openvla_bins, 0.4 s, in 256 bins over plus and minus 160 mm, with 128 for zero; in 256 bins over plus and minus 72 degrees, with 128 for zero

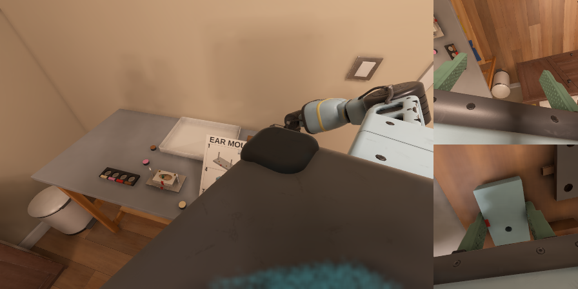R 328 48 823, 0 72 69, 30 -66 69, 56. L -430 56 158, 0 72 69, -68 51 -53, 110. Base. Head -47 44. Camera 1430, 0 -72 -69

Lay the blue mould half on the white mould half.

123 92 95 128 128 128 106 128 128 128 128 128 128 255 128 128 128 128 128
